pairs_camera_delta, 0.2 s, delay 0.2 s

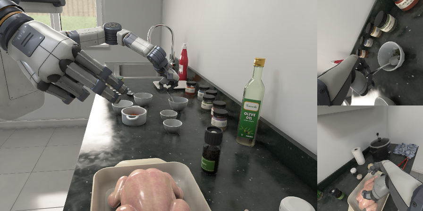R -82 -31 375, 62 50 61, 52 32 -79, 59, tips 14 10 124, 24 83 126, 7 83 125, -10 40 66, -21 39 59. L 35 -71 1113, -27 67 69, -86 15 -49, 0, tips 17 -38 106, 19 -56 107, 6 -44 67, -10 -42 59, -22 -41 54. Camera 388, 3 -94 -35

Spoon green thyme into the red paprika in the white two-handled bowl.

R: position x=+0 y=+0 z=+0 grip=-1 thumb thumb_x=+0 thumb_y=+0 thumb_z=+0 index index_x=+0 index_y=+0 index_z=+0 middle middle_x=+0 middle_y=+1 middle_z=+0 ring ring_x=+0 ring_y=+0 ring_z=+0 little little_x=+1 little_y=+0 little_z=+0 | L: position x=+10 y=+9 z=+7 rotation rx=-5.1 ry=+1.0 rz=-3.6 thumb thumb_x=+0 thumb_y=-3 thumb_z=-2 index index_x=+0 index_y=+3 index_z=-1 middle middle_x=+0 middle_y=+0 middle_z=+0 little little_x=+0 little_y=+0 little_z=+0
